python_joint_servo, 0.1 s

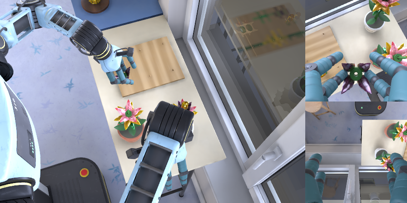R joints 138 45 -114 98 -56 98 139, 439 -202 456, 0 0 -100, 0 100 0, 112, tips 19 -66 131, 19 66 131, -19 66 131, -19 -66 131. L joints 39 52 -38 135 -124 93 -55, 439 156 265, 41 -19 -89, -44 -90 -1, 43, tips 19 30 131, 19 -30 131, -19 -23 131, -19 23 131. Torso joints 783. Base. Camera 329 -411 1263, 14 40 -90, 95 -32 0
right.servo_j([2.412, 0.781, -1.989, 1.715, -0.979, 1.703, 2.419])
right.gripper.move(0.112)
right.move_thumb(0.019, -0.066, 0.131)
right.move_index(0.019, 0.066, 0.131)
right.move_middle(-0.019, 0.066, 0.131)
right.move_ring(-0.019, -0.066, 0.131)
left.servo_j([0.674, 0.904, -0.663, 2.348, -2.166, 1.626, -0.965])
left.gripper.move(0.043)
left.move_thumb(0.019, 0.030, 0.131)
left.move_index(0.019, -0.030, 0.131)
left.move_middle(-0.019, -0.023, 0.131)
left.move_ring(-0.019, 0.023, 0.131)
torso.move(0.783)
base.move(0.000, 0.000, 0.000)

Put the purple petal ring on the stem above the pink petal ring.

right.servo_j([2.411, 0.784, -1.990, 1.719, -0.980, 1.699, 2.419])
left.servo_j([0.761, 0.753, -0.737, 2.317, -2.133, 1.667, -1.082])
left.move_middle(-0.019, -0.013, 0.128)
left.move_ring(-0.019, 0.012, 0.128)
torso.move(0.784)
